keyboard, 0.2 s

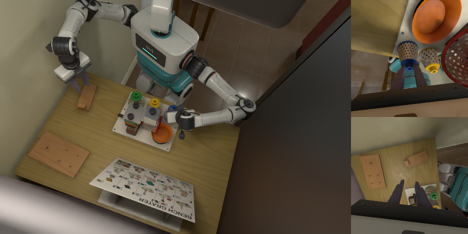R -297 903 527, 0 100 0, 63 0 78, 38. L 132 1064 520, -11 78 61, -98 0 -19, 27. Base. Camera 1171, 12 91 40, 99 -13 0

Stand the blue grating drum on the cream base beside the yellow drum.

L> f1 z11
